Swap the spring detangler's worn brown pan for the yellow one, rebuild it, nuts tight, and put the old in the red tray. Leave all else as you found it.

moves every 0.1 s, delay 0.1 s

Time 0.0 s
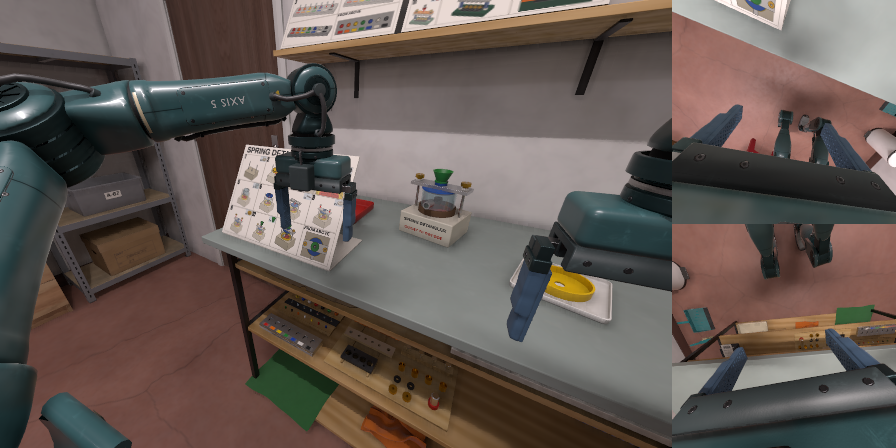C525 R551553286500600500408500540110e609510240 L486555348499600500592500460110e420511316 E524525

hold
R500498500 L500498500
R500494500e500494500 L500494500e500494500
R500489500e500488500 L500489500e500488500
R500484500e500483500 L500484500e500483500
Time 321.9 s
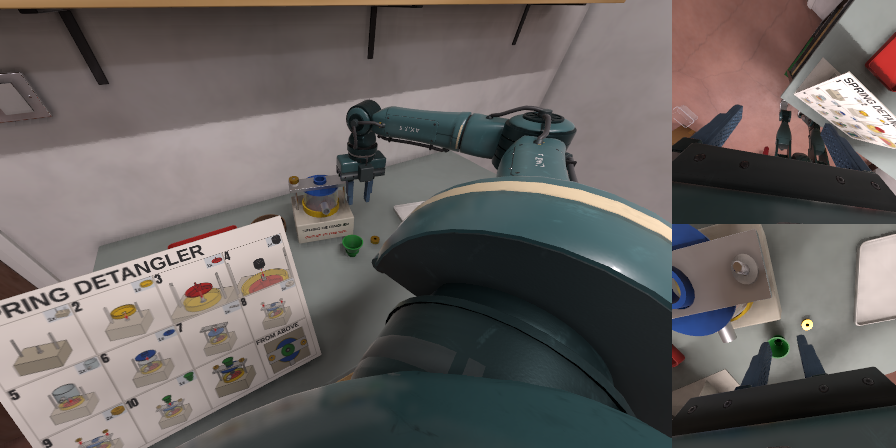C541 R513609386500600500597499526036e569545340 L376547250500600499563500578110e390504177 E449541

R529538492
R521539494
R512536497
R506529499
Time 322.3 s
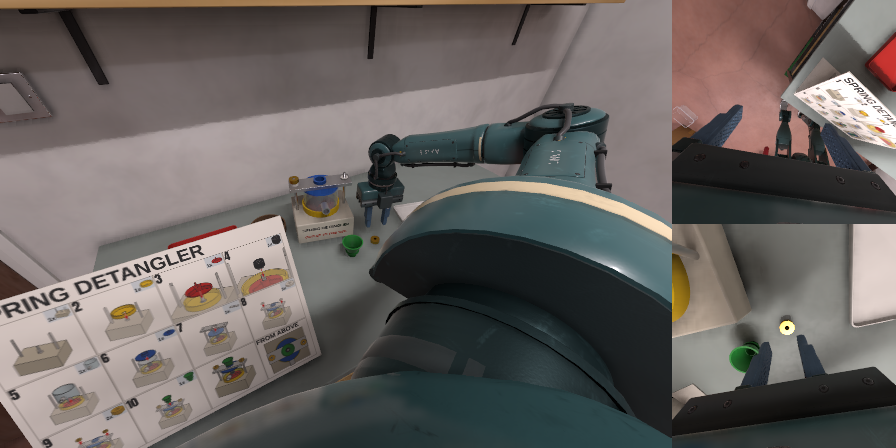C541 R525625382500600500597500524036e576542335 L376547250500600499563500578110e390504177 E449541

R502516499
hold
R500500500
hold
hold
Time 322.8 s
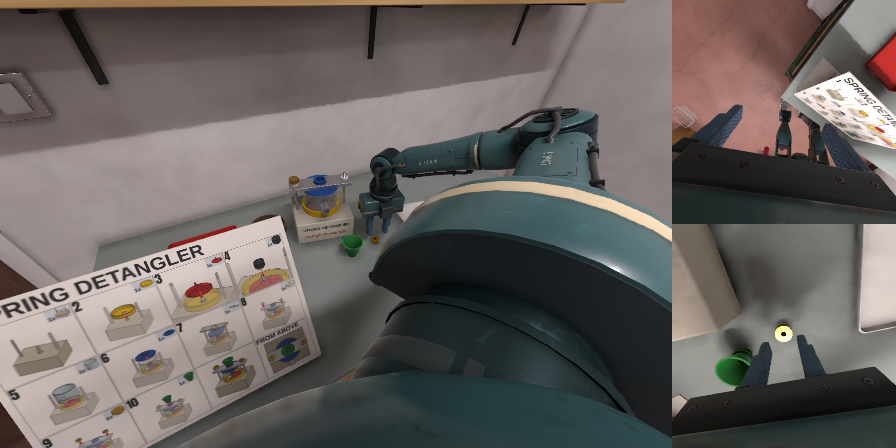C541 R525631382500600500597500524036e575543336 L376547250500600499563500578110e390504177 E449541

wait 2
R500508501
R500517502
R500521502
R499519501
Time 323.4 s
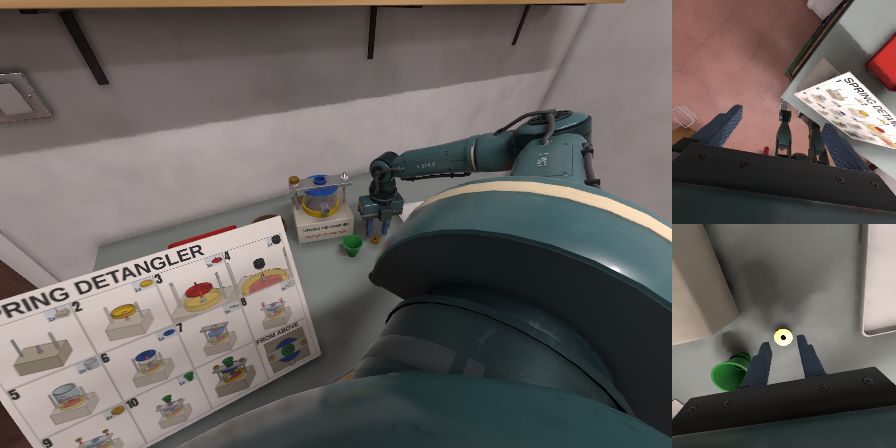C541 R526635382500600500597500524036e574545337 L376547250500600499563500578110e390504177 E449541

R500514500
R500509500
hold
R500501500
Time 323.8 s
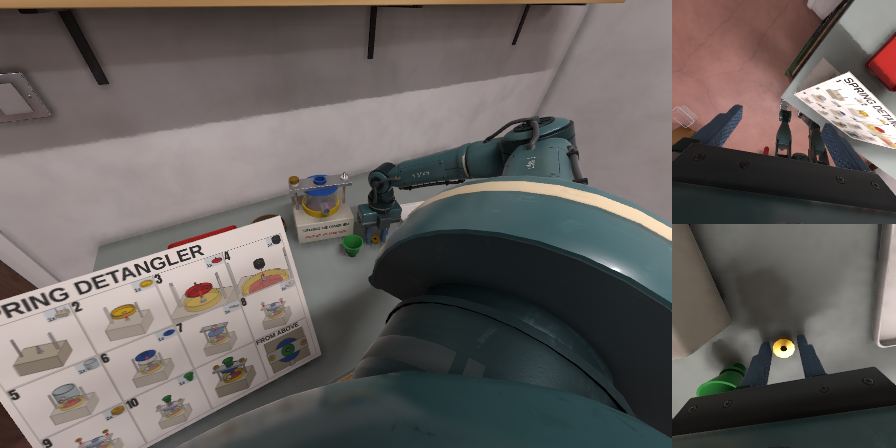C541 R525641382500600500597500524036e572547339 L376547250500600499563500578110e390504177 E449541

R500500500500501500484
hold
hold
hold
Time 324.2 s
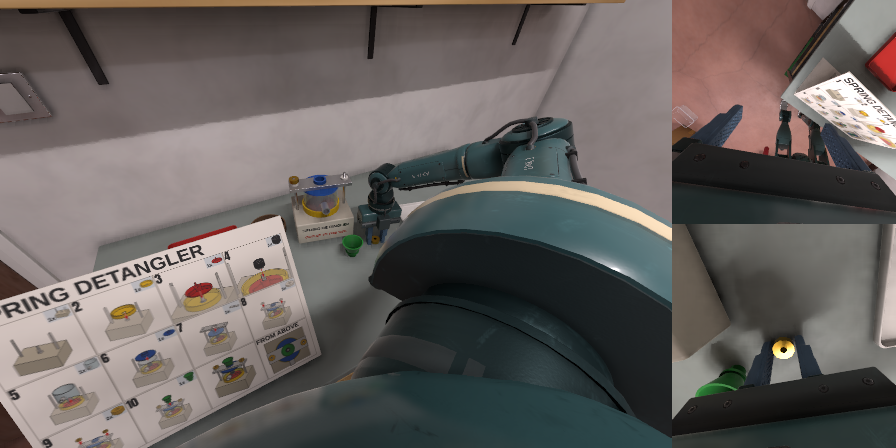C541 R525641382500600500597500523027e572547339 L376547250500600499563500578110e390504177 E449541

hold
hold
R500486500500500500495
R499471500
R498458502
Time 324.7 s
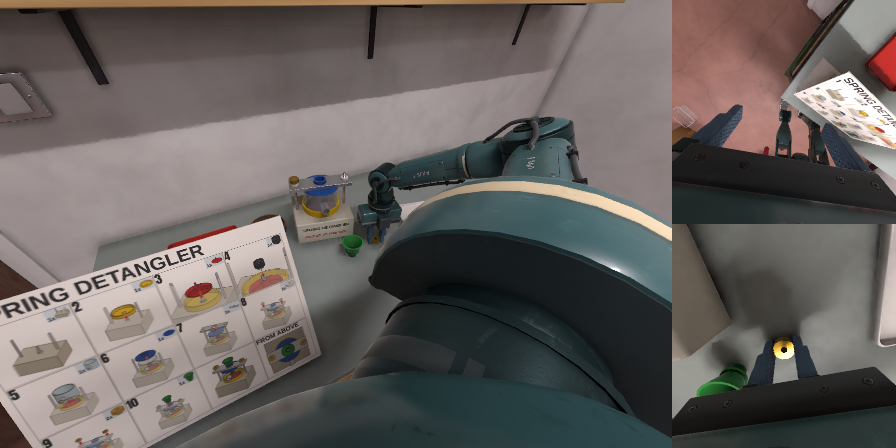C541 R525639382500600500597500523025e572546338 L376547249500600499563500578110e390504177 E449541

R496452504500497501500
R494459506500484500500
R493471507500470500500
R492477509499461500500
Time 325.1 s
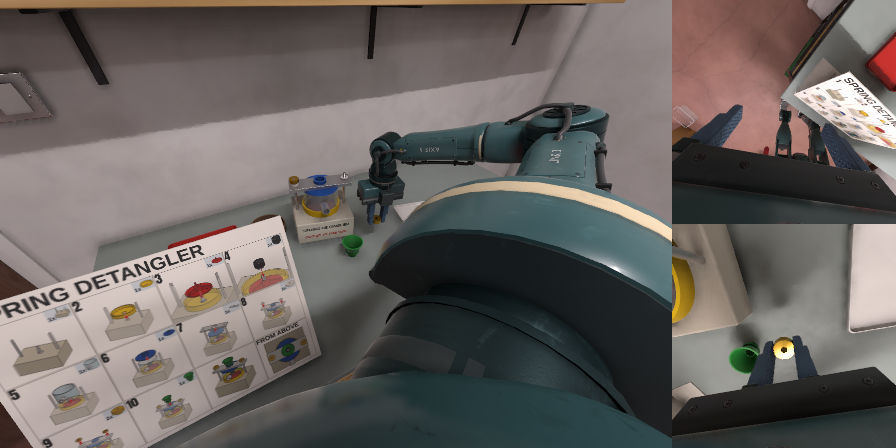C541 R524621384500600501594500533025e576542336 L376547250500600499563500578110e390504177 E449541

R491477510500457500500
R489477511500455500500
R489476512500455500500
R488476512500455500500
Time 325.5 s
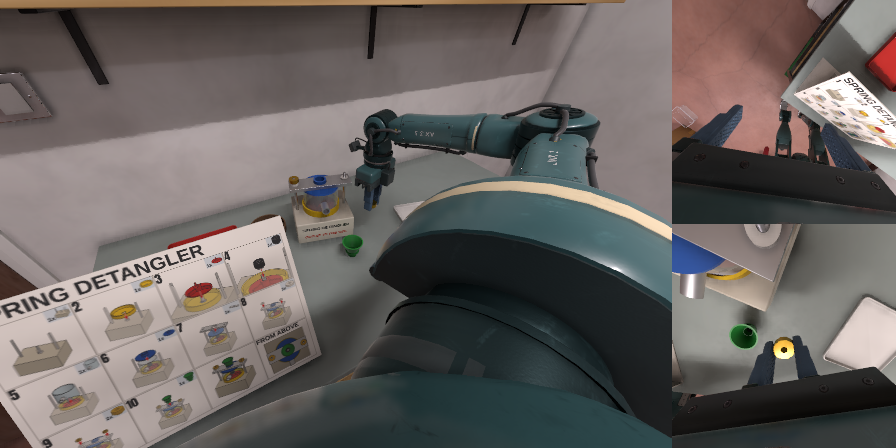C541 R520610389500600500557500582025e573543338 L376547250500600499563500578110e390504177 E449541

R489476512501456500500
R489476512501456500500
R488477513500455500500e485502510
R488480512500455500500e485501509
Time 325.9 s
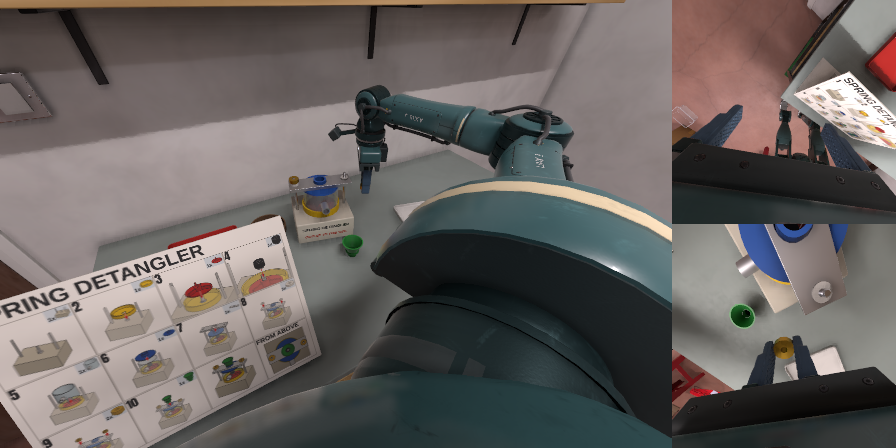C541 R515600394500600500493500600025e568546341 L376547250500600499563500578110e390504177 E449541

R489482511500455500500e484500509
R489487512500455500500
R488491513501455500500
R488495513501456500500
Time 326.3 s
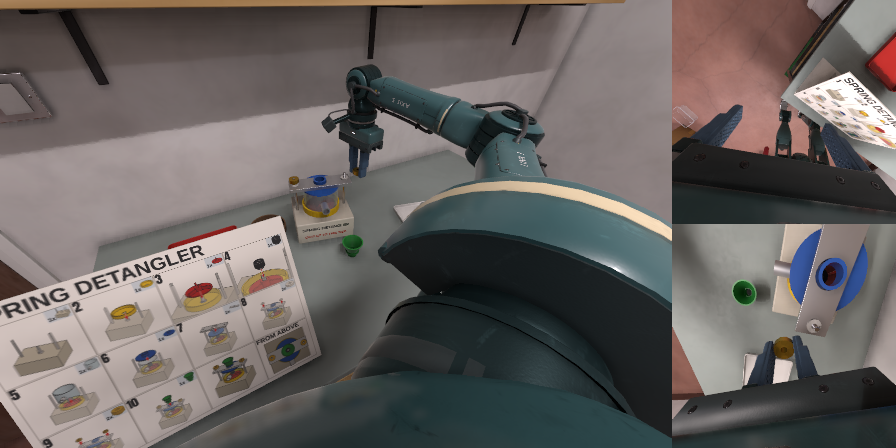C541 R510592399500600500431500573025e560547345 L376547250500600499563500578110e390504177 E449541

R488498513500456500500
R489500512500455501500
R490502510501457501500
R492507508501470500500
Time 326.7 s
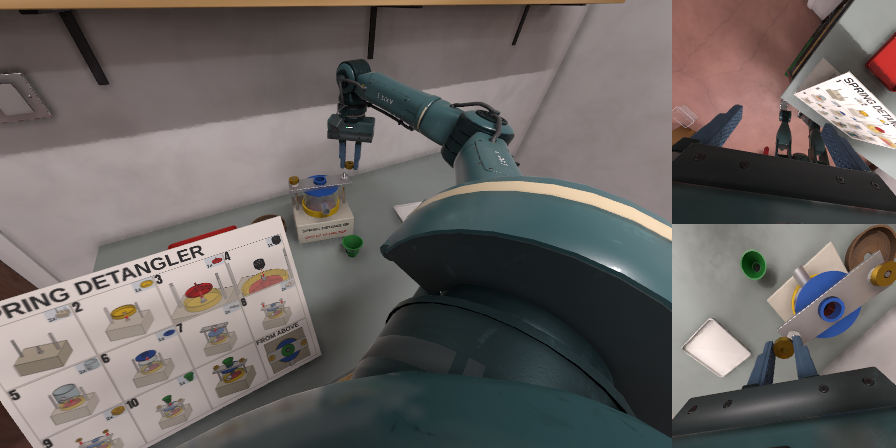C541 R504591405500600499401500514025e552548348 L376547250500600499563500578110e390504177 E449541

R494512506501484500500
R497509504500493500500
hold
hold
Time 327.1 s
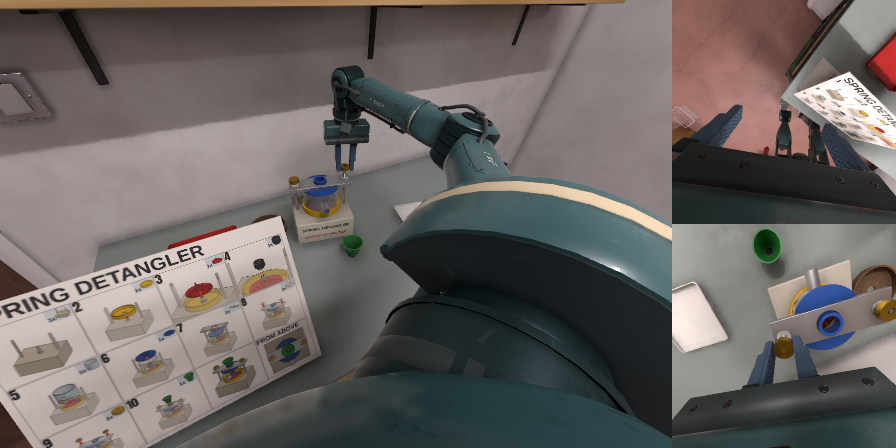C541 R502595408500600500401500483025e548549349 L376547250500600499563500578110e390504177 E449541

hold
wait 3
R500501499
R500503499
R501505500
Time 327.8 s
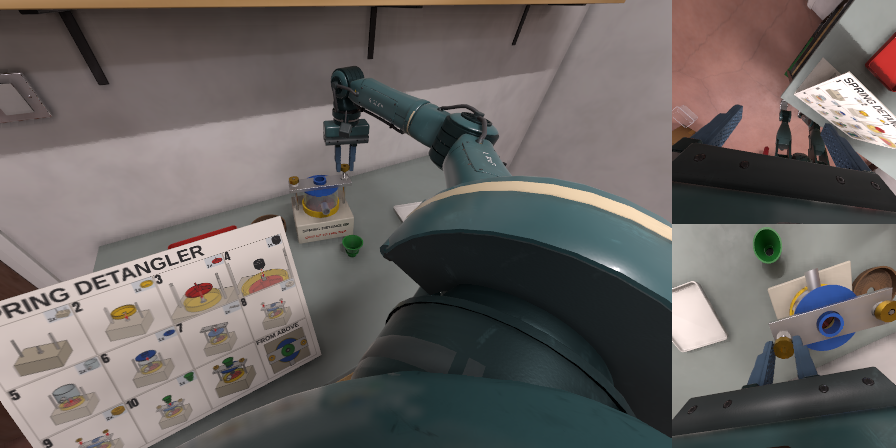C541 R502595408500600500401500483025e548549350 L376547250500600499563500578110e390504177 E449541

R501505500
R500505500
R500505500
R500505500
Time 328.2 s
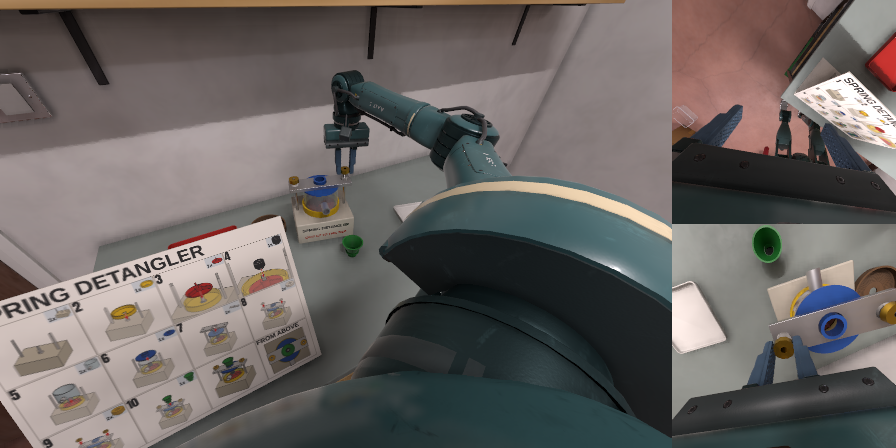C541 R502597408500600500401500483025e548549349 L376547250500600499563500578110e390504177 E449541

R500505500
R500504500
hold
hold
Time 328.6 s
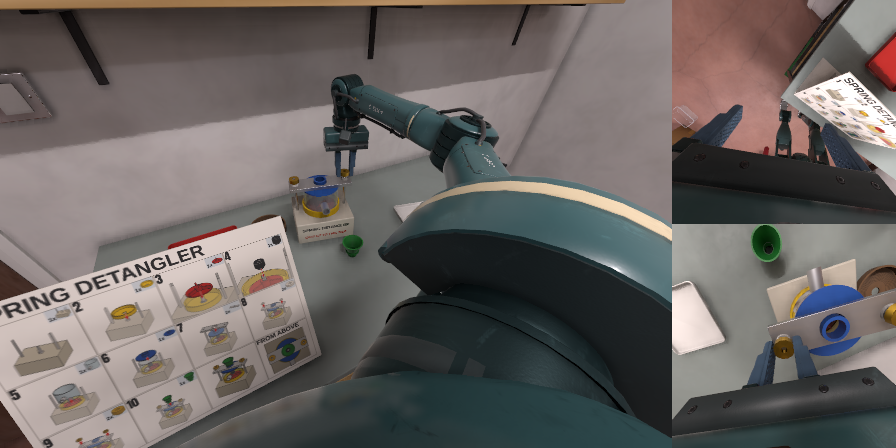C541 R502599408500600500401500483025e548550349 L376547250500600499563500578110e390504177 E449541

R500501500500503500500
R500501500500509500500
R500501500500527500500
R500501500500544500500
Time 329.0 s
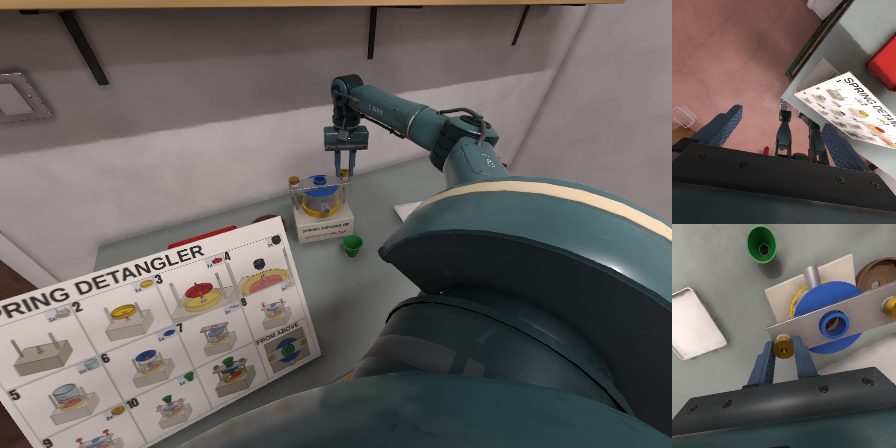C541 R502599408500600500400500494025e548550349 L376547250500600499563500578110e390504177 E449541

R500502500500552500500
R500502500499553500500
R500502500499553500500
R500502500499553499500
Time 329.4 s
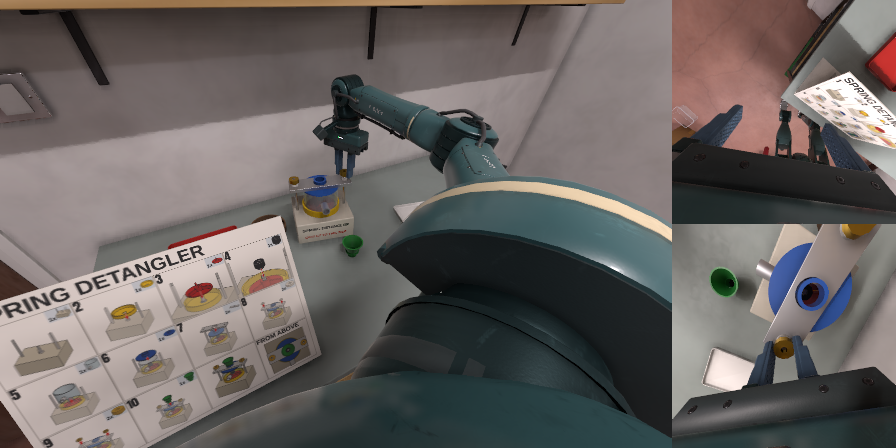C541 R502599408500600500425500566025e548550349 L376547250500600499563500578110e390504177 E449541

R500502500499553499500
R500502500499554500500
R500502500499554500500
R500502500499553500500
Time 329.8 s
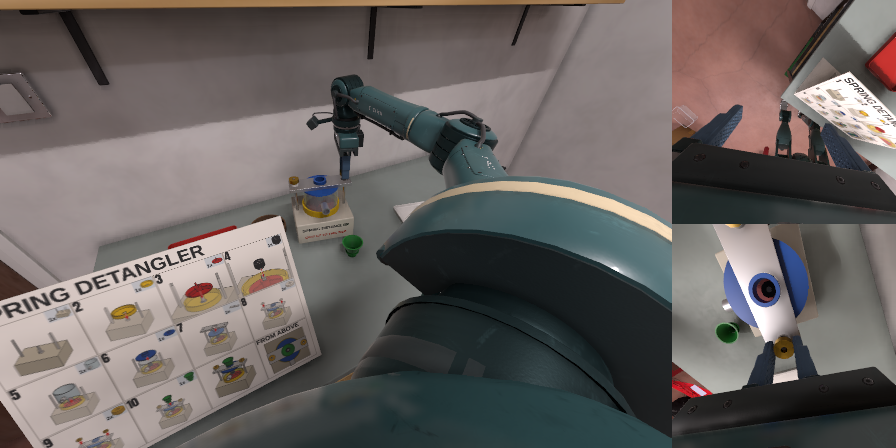C541 R502599408500600501496499600025e548551349 L376547250500600499563500578110e390504177 E449541

R500502500499553500500
R500502500499554500500
R500502500499554500500e499499501
R500502500498553500500
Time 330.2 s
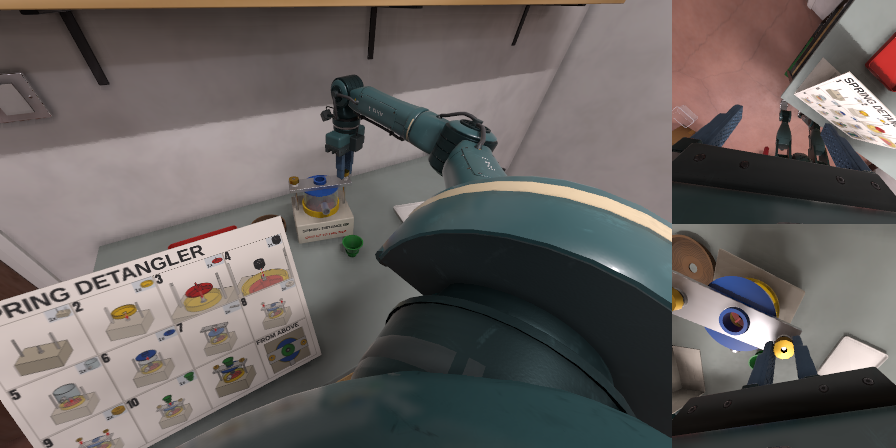C541 R502599408500600501570499571025e548552349 L376547250500600499563500578110e390504177 E449541

R500502500498553500500
R500502500499553500500
R500502500499553500500
R500502500499554500500
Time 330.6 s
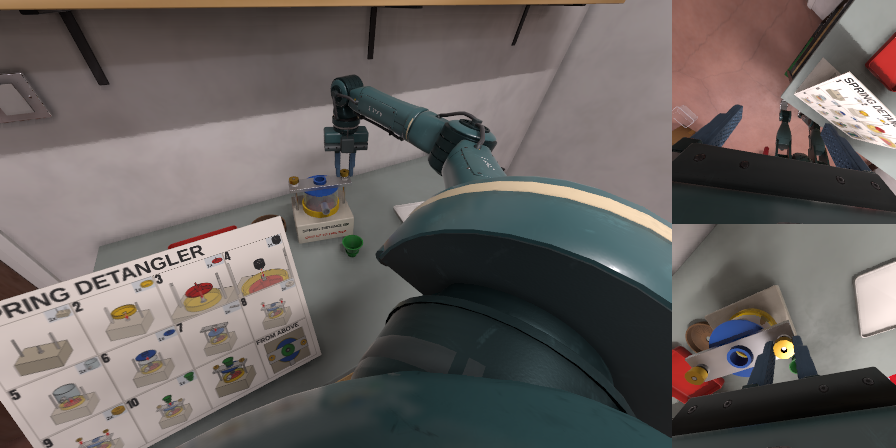C541 R502599408500600501600500499025e548551349 L376547250500600499563500578110e390504177 E449541

R500502500499554500500
R500502500499553500500
R500502500499553500500
R500502500499554500500
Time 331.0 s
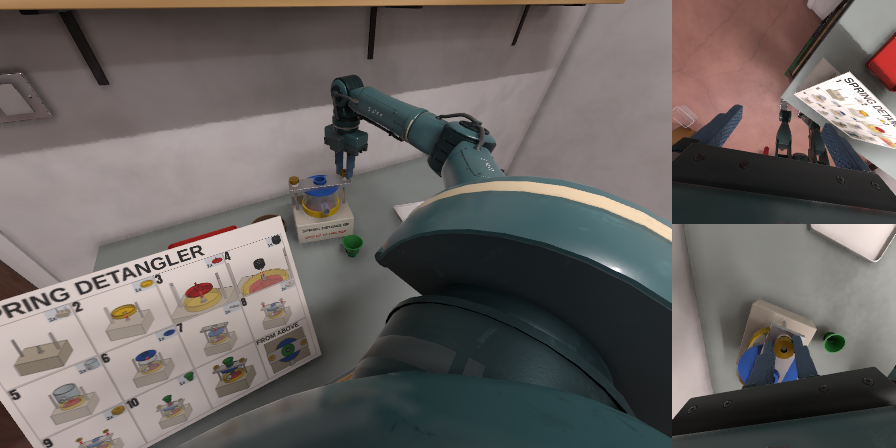C541 R502599408500600501568500427025e548552349 L376547250500600499563500578110e390504177 E449541

R500502500499554500500
R500502500499553500500
R500502500499553500500e500499500
R500502500499550500500
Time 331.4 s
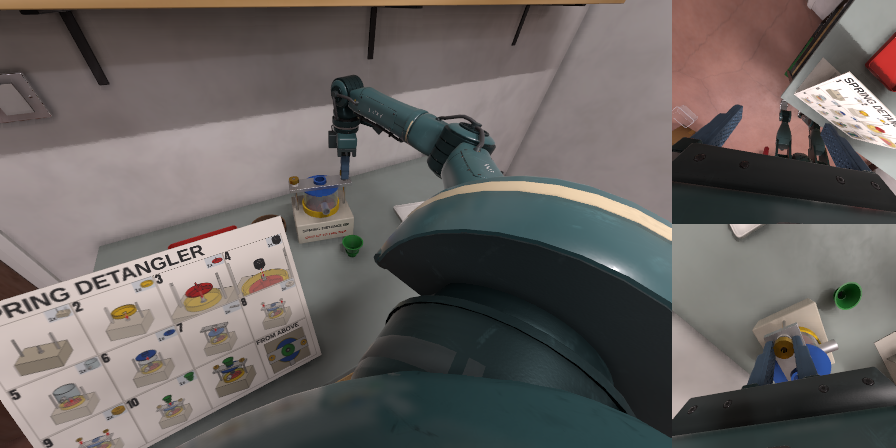C541 R502599408500600501494501400025e548553349 L376547250500600499563500578110e390504177 E449541

R500502500499531500500
R500502500499511500500
hold
hold
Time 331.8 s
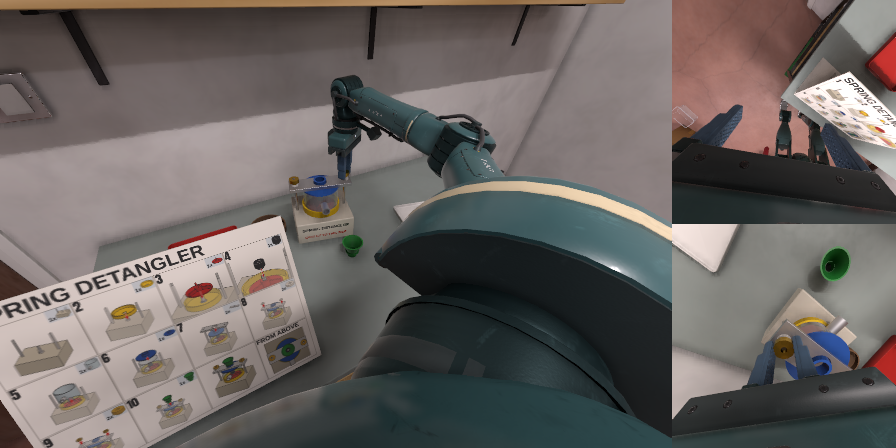C541 R502599408500600501457501410025e548552349 L376547250500600499563500578110e390504177 E449541

R500500500500500500500
hold
hold
hold
R500501500499496500510
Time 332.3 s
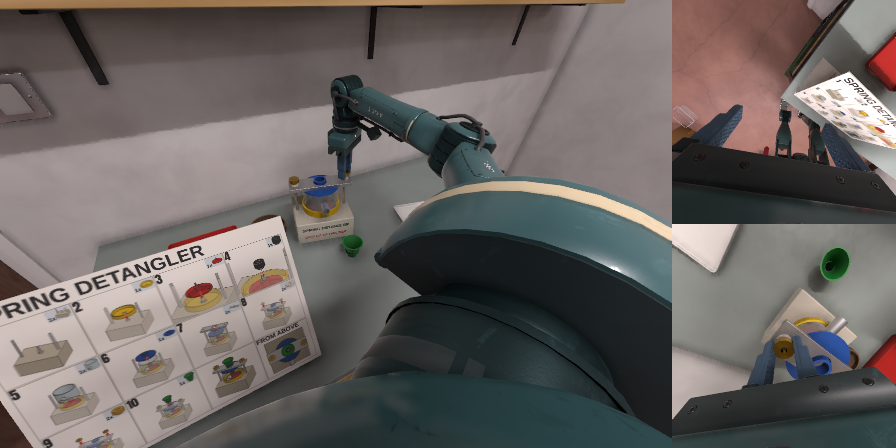C541 R502599408500600501457501410025e548552349 L376547250500600499563500578110e390504177 E449541

R500501500499490500509
R500501500500472501500
R500500500500454501500
R500500500500447500500
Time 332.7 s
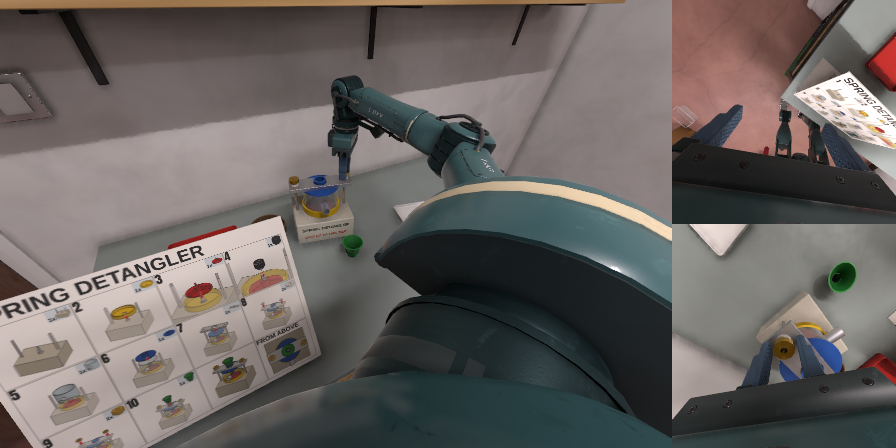C541 R502599408500600500486500401034e548552349 L376547250500600499563500578110e390504177 E449541

R499500500501445500500
R500500500501445500500
R501500500501445500500
R500500500500445500500
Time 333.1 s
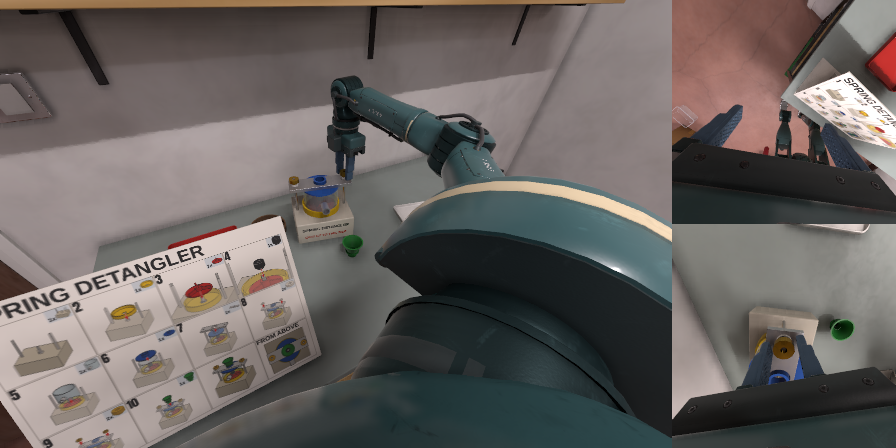C541 R502599408500600500564500423034e548552349 L376547250500600499563500578110e390504177 E449541

R500500500500445501500
R500500500501445501500
R500500500501445500500
R500500500500445500500
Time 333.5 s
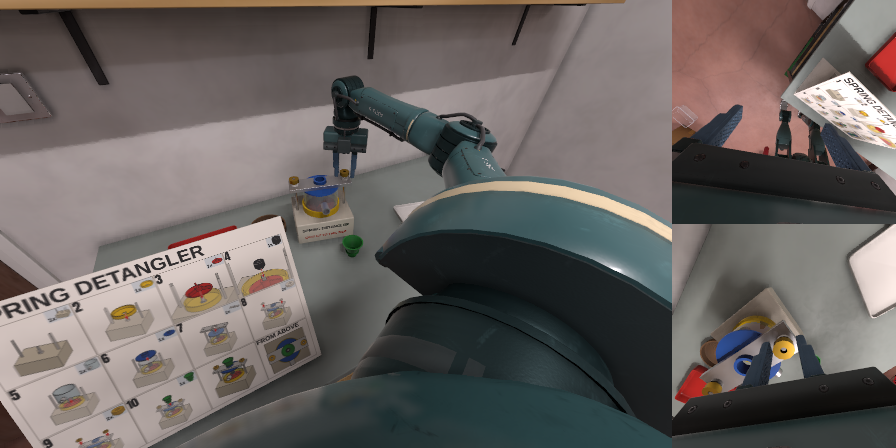C541 R502599408500600500600500496034e548552349 L376547250500600499563500578110e390504177 E449541

R500500500500445500500
R500500500501445500500
R500500500501445501500
R500500500500444501500
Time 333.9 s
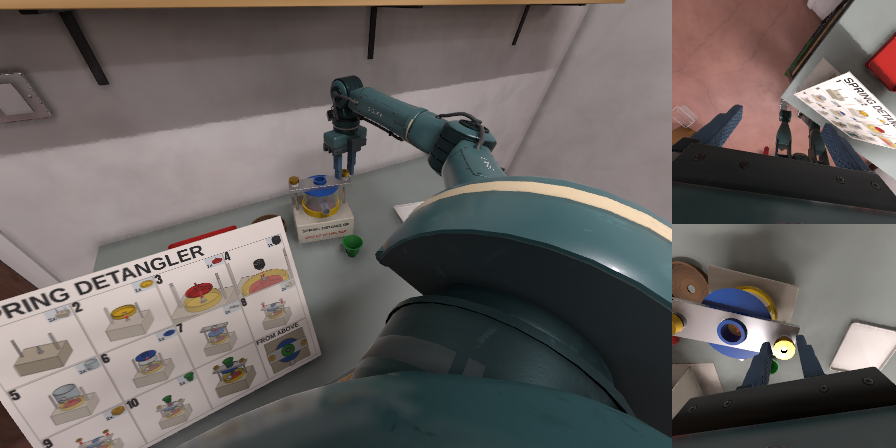C541 R502599408500600500570500571034e548552349 L376547250500600499563500578110e390504177 E449541

R500500500500445500500
R500500500501445500500
R500500500501445500500
R500500500500445500500
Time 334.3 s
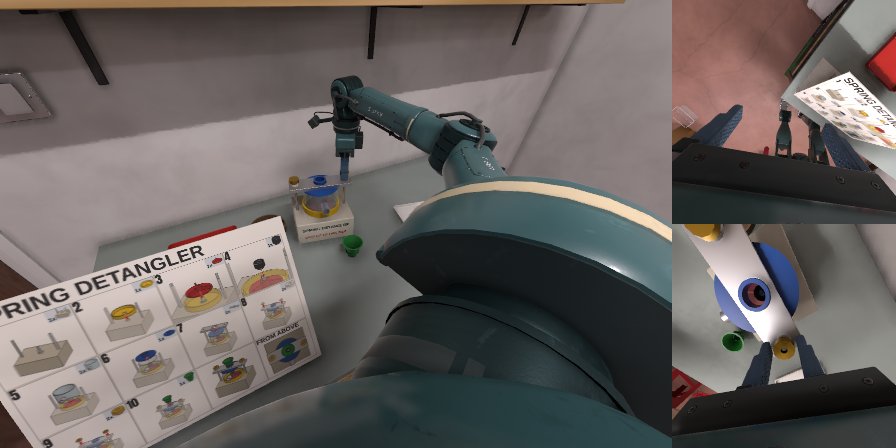C541 R502599408500600500494500600034e548551349 L376547250500600499563500578110e390504177 E449541

R499500500500445501500
R500500500500444501500
R501500500501444500500
R500500500501445500500
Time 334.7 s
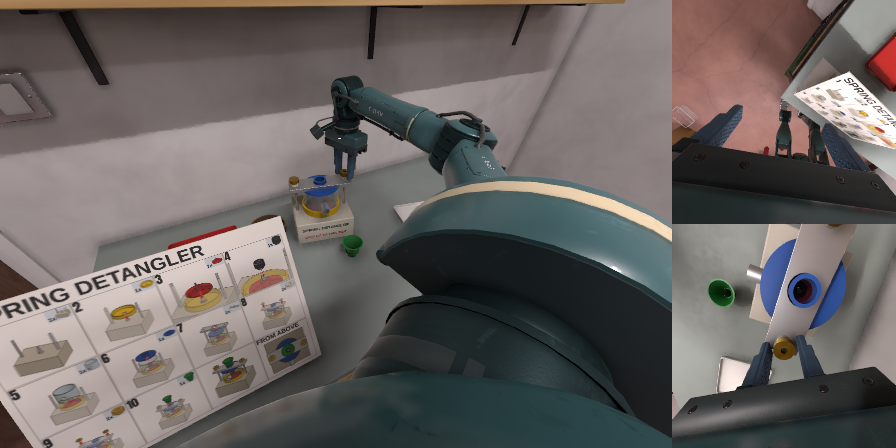C541 R502599408500600500422500562034e548551349 L376547250500600499563500578110e390504177 E449541

R500500500500445500500
R500500500500445500500
R500500500501449500486e502495500
R500500500500471500500
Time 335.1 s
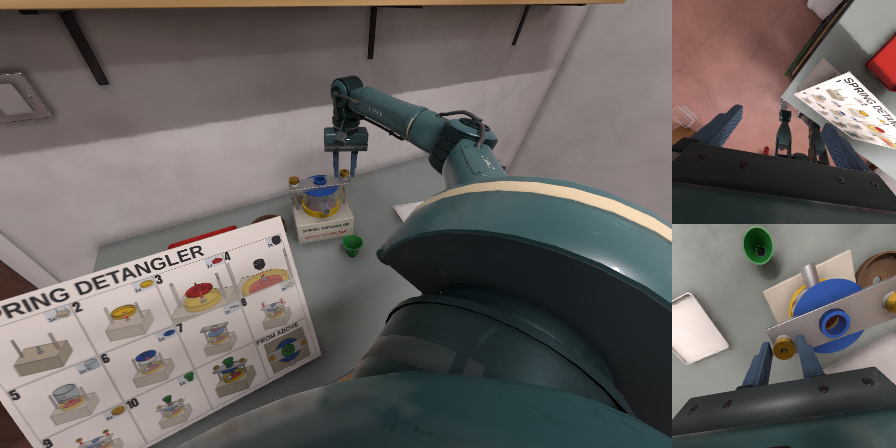C541 R502599407500600500401500484034e548551349 L376547250500600499563500578110e390504177 E449541

R500499500500498500500
R500500500500526500500
R500500500500546500500
R500500500499554500494
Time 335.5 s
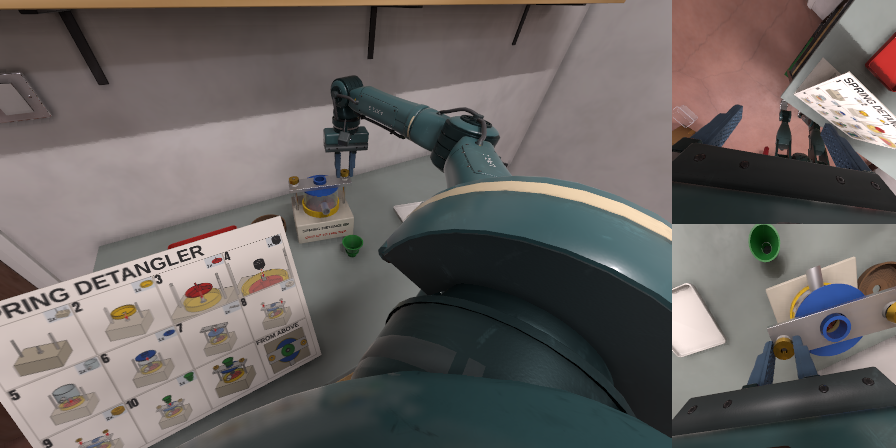C541 R502599408500600500400500495025e549550349 L376547250500600499563500578110e390504177 E449541

R500500500499555500500
R500500500499555500500
R500500500499555500500
R500500500499555500500
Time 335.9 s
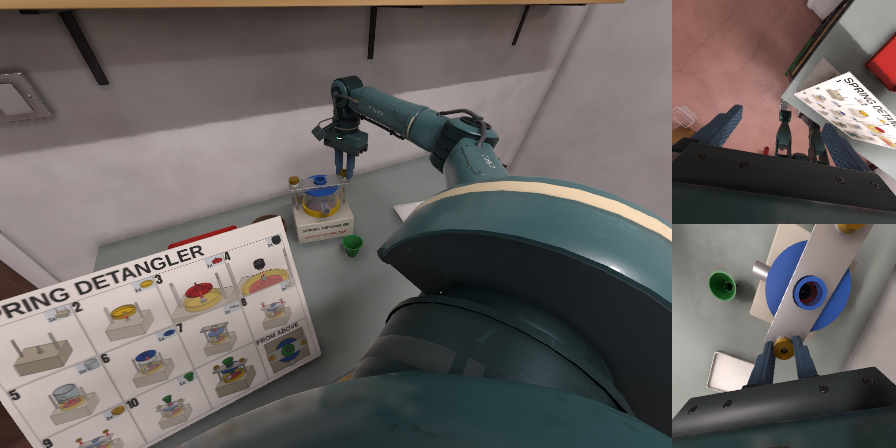C541 R502599408500600500429500570025e548550349 L376547250500600499563500578110e390504177 E449541

R500500500499555500500
R500500500499556499500
R501500500499556499500
R501500500499555500500
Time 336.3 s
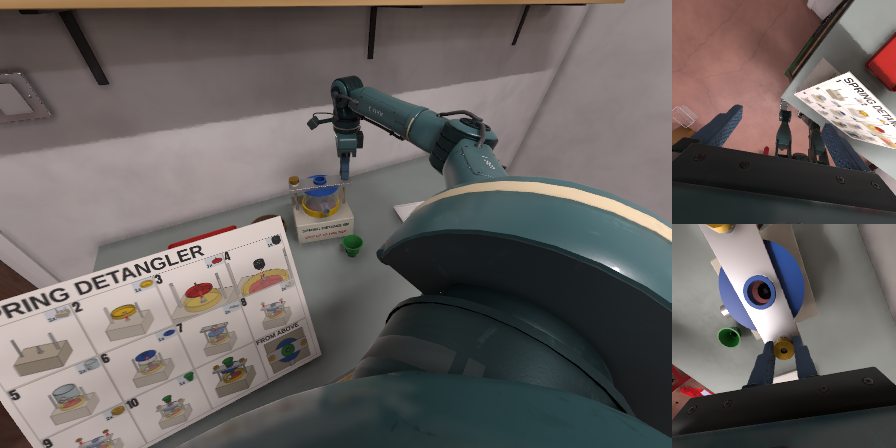C541 R502599408500600500505500600025e548551349 L376547250500600499563500578110e390504177 E449541

R501500500499555500500
R500500499499555500500
R500500499499555500500
R500500499498556500500
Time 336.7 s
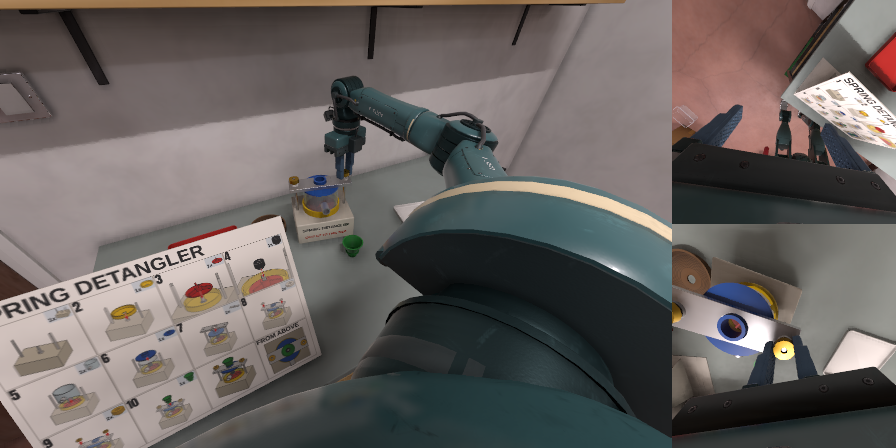C541 R502599408500600501577499564025e549551349 L376547250500600499563500578110e390504177 E449541

R500500499498556500500
R500500499499555500500
R500500499499555500500
R500500499499555500500
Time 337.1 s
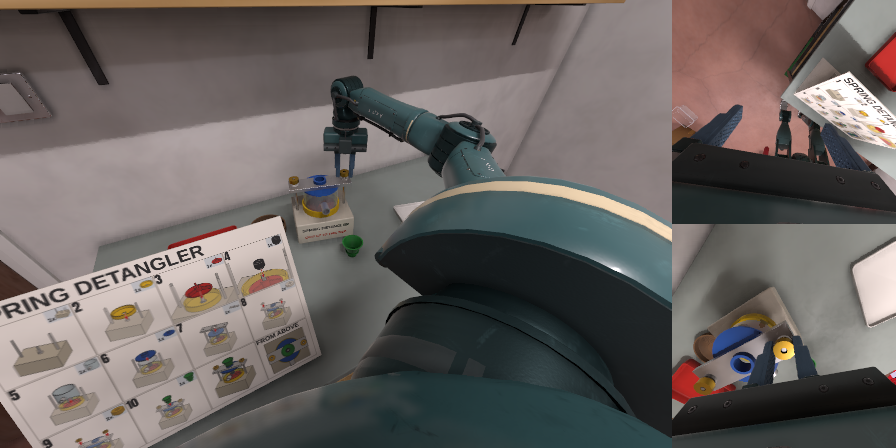C541 R502599408500600501599500485025e548552349 L376547250500600499563500578110e390504177 E449541

R500500499499555500500
R500500499499555500500
R500500499499555500500e500499500
R500500499499555500500
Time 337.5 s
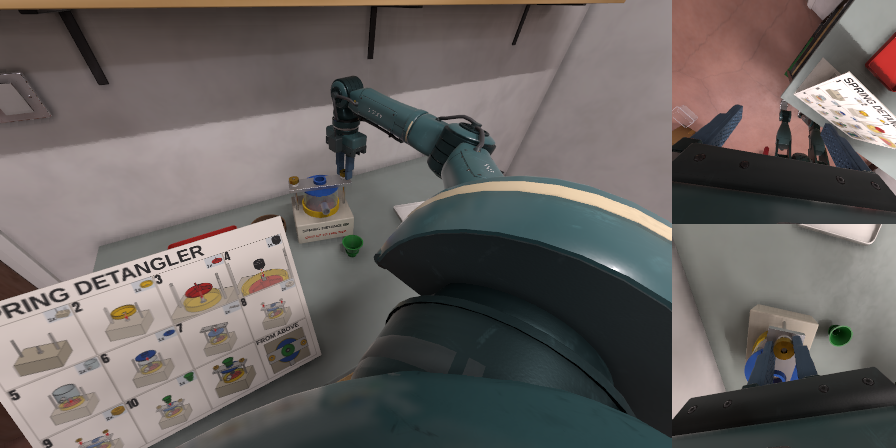C541 R502600408500600501555501417025e548553349 L376547250500600499563500578110e390504177 E449541

R500500499499556500500
R500500499499555500500
R500500499499551501500
R500500500499532501500
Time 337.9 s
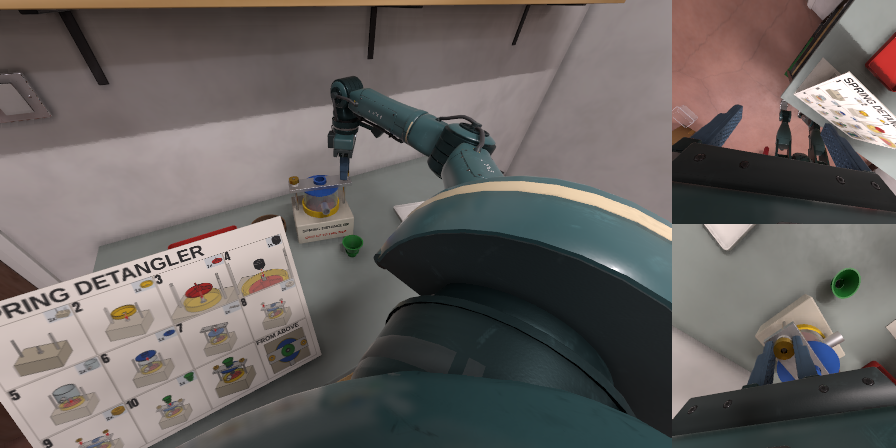C541 R502600408501600501476501403025e548553349 L376547250500600499563500578110e390504177 E449541

R500500500499512500500
R500500500499502500500
hold
R500500500499499500510
R500500500499497501509
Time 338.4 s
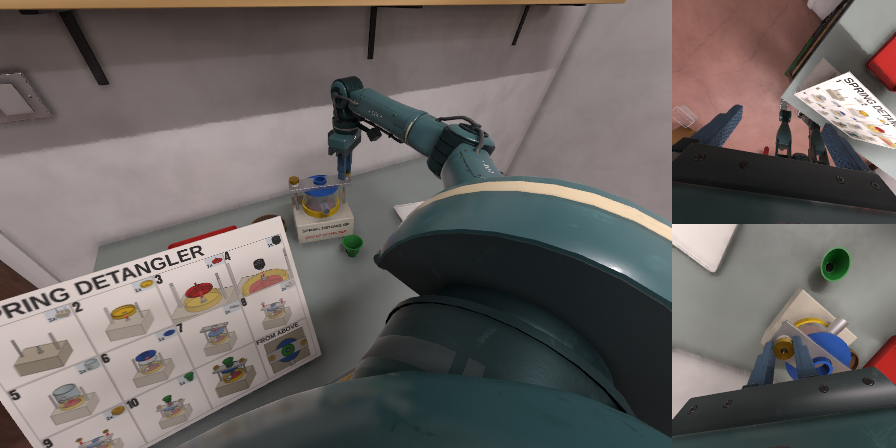C541 R502600408500600501457501409025e548553349 L376547250500600499563500578110e390504177 E449541

R499500500499491501500
R500500500500473500500
R500500499501455500500
R500500500501446500500
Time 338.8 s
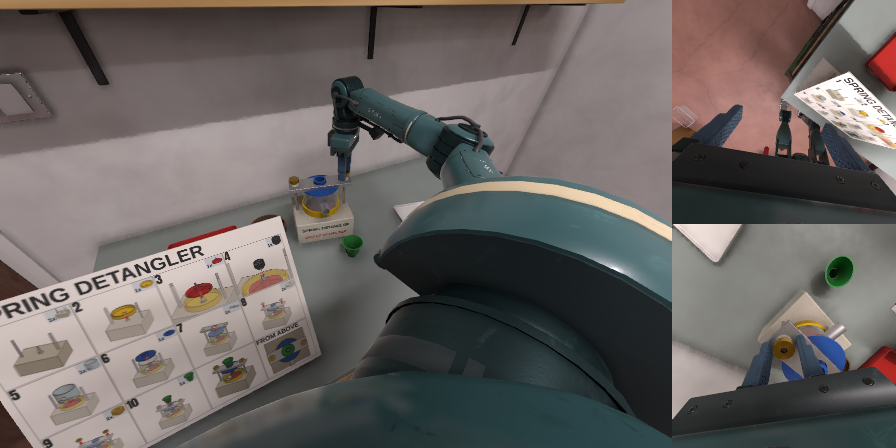C541 R502600408500600500477500403034e548553349 L376547250500600499563500578110e390504177 E449541

R500500500500445500500
R500500500500445500500
R500500500501445501500
R500500500501445501500
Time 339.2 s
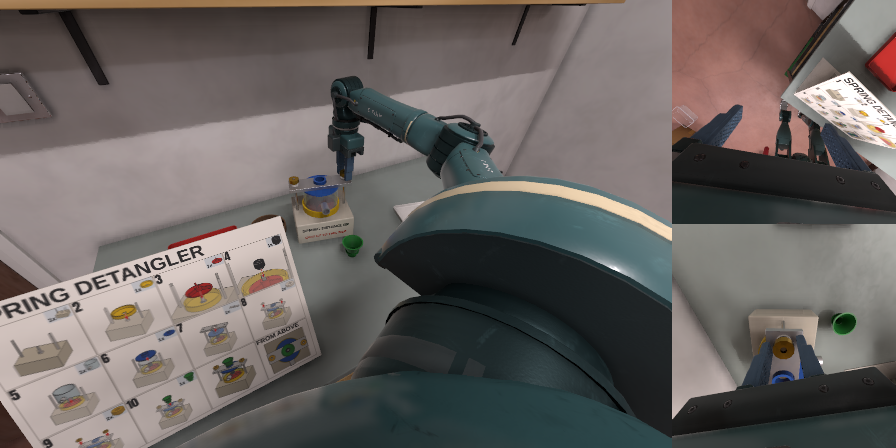C541 R502600408500600500555500417034e548553349 L376547250500600499563500578110e390504177 E449541

R500500500501445500500
R500500500501444500500
R500500500500444500500
R501500500500445500500
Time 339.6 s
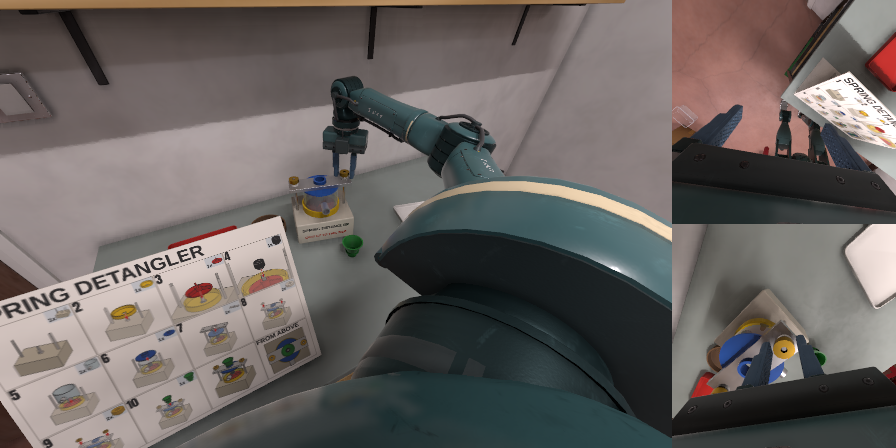C541 R502600408500600500599500486034e548552349 L376547250500600499563500578110e390504177 E449541

R500500500501445500500
R500500500501445501500
R500500500500445501500e501496500
R500500501500445500500
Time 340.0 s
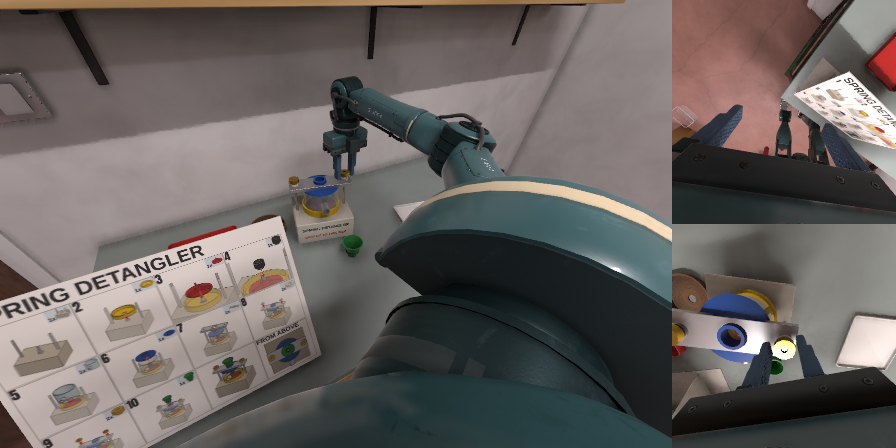C541 R502600407500600500577500564034e548552349 L376547250500600499563500578110e390504177 E449541

R500499501501445500500
R500500500501445500500
R500500500501445501500
R500500500500445501500
